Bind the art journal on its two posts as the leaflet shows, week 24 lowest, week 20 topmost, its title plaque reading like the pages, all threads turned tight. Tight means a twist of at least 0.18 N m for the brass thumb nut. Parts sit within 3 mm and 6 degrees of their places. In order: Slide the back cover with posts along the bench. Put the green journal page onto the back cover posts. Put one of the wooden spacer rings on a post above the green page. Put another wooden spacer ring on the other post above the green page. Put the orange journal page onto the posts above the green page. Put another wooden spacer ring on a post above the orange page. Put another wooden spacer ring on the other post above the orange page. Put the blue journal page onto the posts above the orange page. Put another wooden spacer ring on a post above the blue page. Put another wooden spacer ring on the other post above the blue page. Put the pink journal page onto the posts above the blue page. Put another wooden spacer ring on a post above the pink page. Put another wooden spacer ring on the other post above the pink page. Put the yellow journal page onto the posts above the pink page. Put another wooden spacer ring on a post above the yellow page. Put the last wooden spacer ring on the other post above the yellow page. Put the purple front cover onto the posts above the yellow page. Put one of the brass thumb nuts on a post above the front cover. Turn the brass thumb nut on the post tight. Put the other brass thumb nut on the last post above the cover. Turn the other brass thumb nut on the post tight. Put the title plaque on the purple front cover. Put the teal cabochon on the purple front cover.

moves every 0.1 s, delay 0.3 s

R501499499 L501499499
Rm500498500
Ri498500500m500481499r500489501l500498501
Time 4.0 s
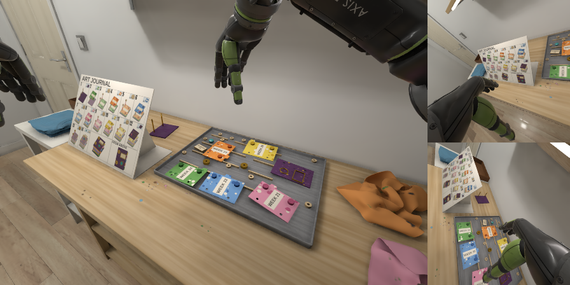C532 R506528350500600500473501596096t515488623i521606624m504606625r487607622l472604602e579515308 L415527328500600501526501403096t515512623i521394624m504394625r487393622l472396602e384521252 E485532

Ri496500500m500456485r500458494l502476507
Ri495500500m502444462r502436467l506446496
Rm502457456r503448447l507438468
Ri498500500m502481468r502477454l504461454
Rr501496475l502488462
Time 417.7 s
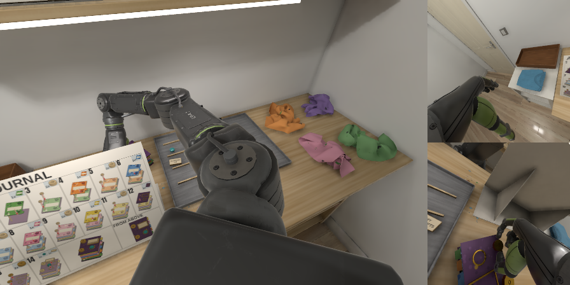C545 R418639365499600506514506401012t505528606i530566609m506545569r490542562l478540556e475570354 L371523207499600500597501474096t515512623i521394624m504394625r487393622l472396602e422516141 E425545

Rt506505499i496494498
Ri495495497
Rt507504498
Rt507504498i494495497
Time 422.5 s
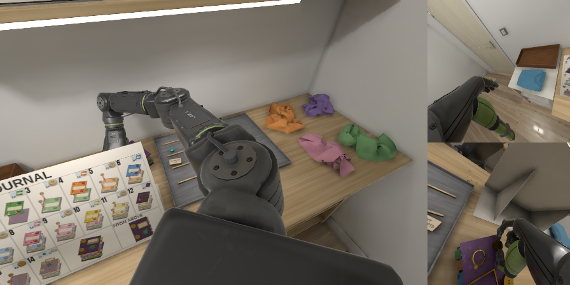C545 R418638365499600506514506401008t511532607i523565609m506545569r490542562l478540556e475570354 L371523207499600500597501474096t515512623i521394624m504394625r487393622l472396602e422516141 E425545

Rt502497499i499501499
Rt501496499i500504499
Rt500497500i502504500
Rt495498500i506502500
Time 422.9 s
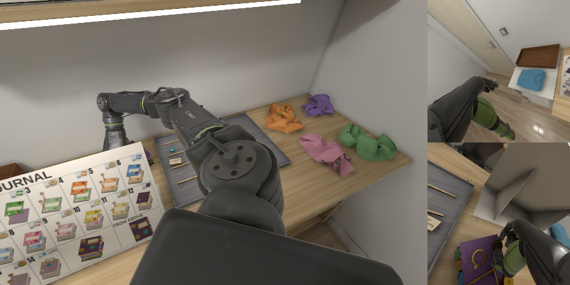C545 R418639365499600506514506401010t517530607i517565609m506545569r490542562l478540556e475570354 L371523207500600500597500474096t515512623i521394624m504394625r487393622l472396602e422516141 E425545

Rt489501500i510499500
Rt487503500i512496500
Rt490504500i508495500
Rt497506500i502493500
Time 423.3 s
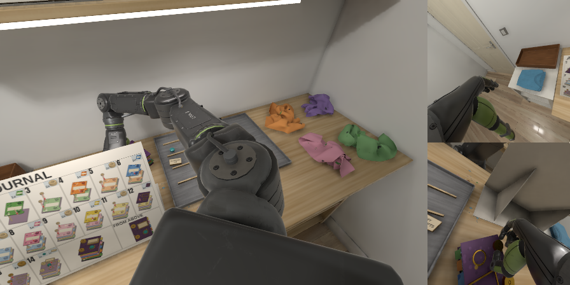C545 R418639365500600506514506401015t515526606i521569608m506545569r490542562l478540556e475570353 L371523207499600500597501474096t515512623i521394624m504394625r487393622l472396602e422516141 E425545

Rt503508499i497492498
Rt506509498i495491497
Rt506505499i496494498
Ri495494498
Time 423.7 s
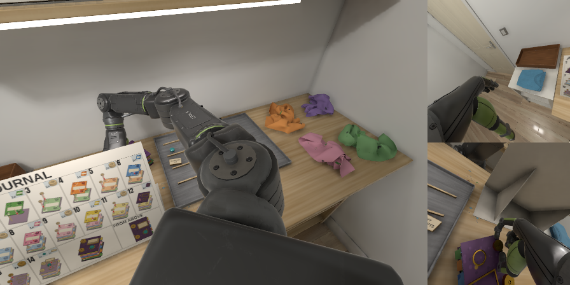C545 R418639365499600506514506401007t504531606i530562608m506545569r490542562l478540556e475570354 L371523207499600500597501474096t515512623i521394624m504394625r487393622l472396602e422516141 E425545

Rt507504498i495495497
Rt507504498i494495497
Rt508504497i494495496
Rt509504497i494494496
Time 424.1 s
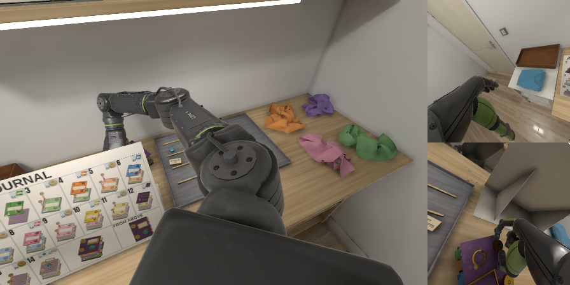C545 R418639365499600506514506401006t506533607i528561609m506545569r490542562l478540556e475570354 L371523207499600500597501474096t515512623i521394624m504394625r487393622l472396602e422516141 E425545

Rt508504496i494493496
Rt507505496
Rt505505497
Rt502498499i498500499
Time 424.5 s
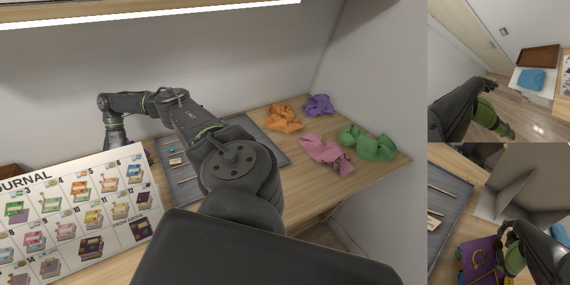C545 R418639365499600506514506401009t513531608i522565610m506545569r490542562l478540556e475570354 L371523207500600500597501474096t515512623i521394624m504394625r487393622l472396602e422516141 E425545

Rt501497499i499503499
Rt501496500i500504500
Rt497497500i504503500
Rt491500500i508500500
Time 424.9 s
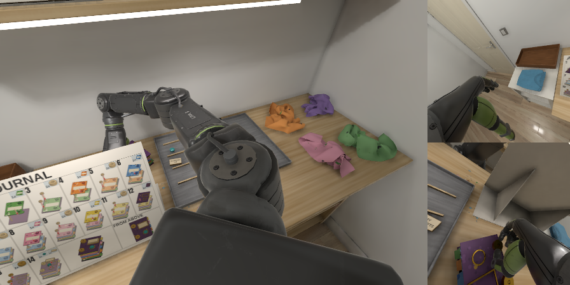C545 R418639364500600506514506401011t517529607i518565609m506545569r490542562l478540556e475570354 L371523207500600500597500474096t515512623i521394624m504394625r487393622l472396602e422516141 E425545

Rt487502500i512497500
Rt488504500i510495500
Rt494505500i505494500
Rt501507499i499493498
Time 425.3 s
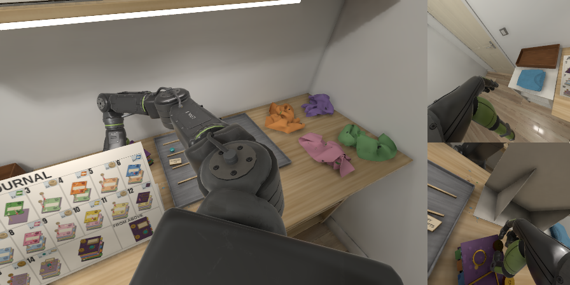C545 R418639365500600506514506401015t512527606i523568609m506545569r490542562l478540556e475570353 L371523207499600500597501474096t515512623i521394624m504394625r487393622l472396602e422516141 E425545

Rt505509498i495491497
Rt507507499
Rt506505499i496494498
Ri495495498
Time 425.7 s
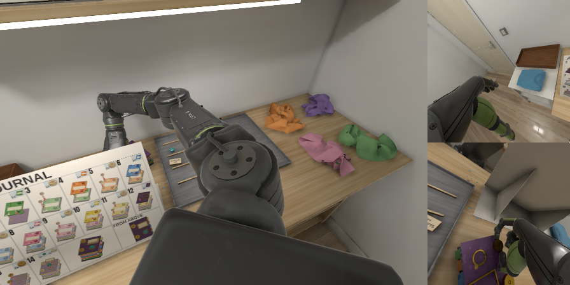C545 R418639365499600506514506401005t504533606i530561608m506545569r490542562l478540556e475570354 L371523207499600500597501474096t515512623i521394624m504394625r487393622l472396602e422516141 E425545

Rt507504498i494495497
Rt508504498i494495497
Rt508504497i494495496
Rt509504496i495494496
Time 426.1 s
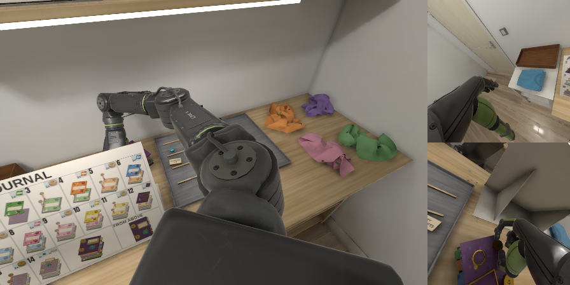C545 R418639365499600506514506401006t507533607i528562609m506545569r490542562l478540556e475570354 L371523207499600500597501474096t515512623i521394624m504394625r487393622l472396602e422516141 E425545

Rt508505496i495493496
hold
Rt502498499i497499499
Rt501497499i499502499
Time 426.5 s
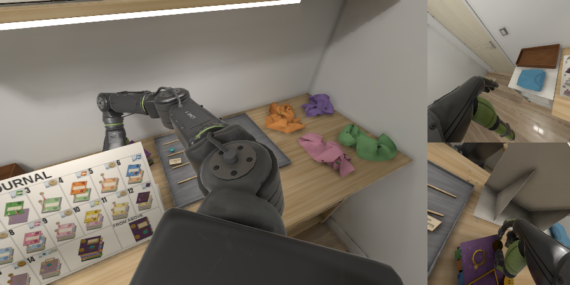C545 R418639365499600506514506401009t514531607i521566609m506545569r490542562l478540556e475570353 L371523207500600500597500474096t515512623i521394624m504394625r487393622l472396602e422516141 E425545

Rt501496500i500504500
Rt499497500i502504500
Rt493499500i506501500
Rt489501500i511498500
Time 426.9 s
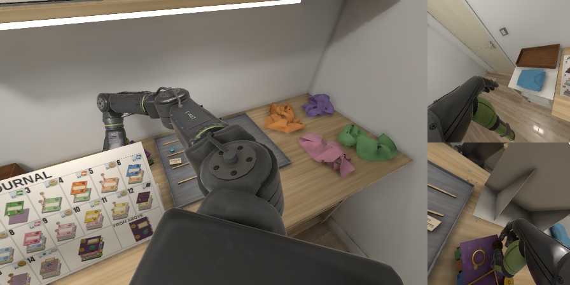C545 R418639364500600506514506401012t517528606i518566608m506545569r490542562l478540556e475570354 L371523207499600500597501474096t515512623i521394624m504394625r487393622l472396602e422516141 E425545

Rt487503500i512495500
Rt491504500i507494500
Rt498506500i501493499
Rt504509499i496492498
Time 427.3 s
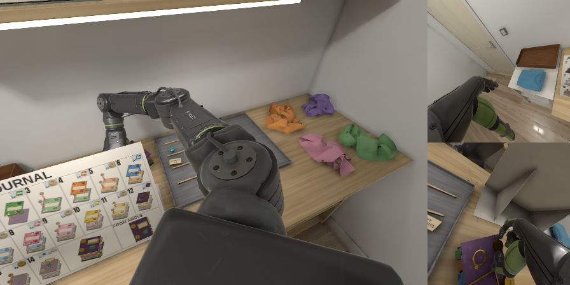C545 R418639365500600506514506401015t509527606i526568609m506545569r490542562l478540556e475570353 L371523207499600500597501474096t515512623i521394624m504394625r487393622l472396602e422516141 E425545

Rt506509498i495492497
Rt506505499i496494498
hold
Rt507504498i495495497
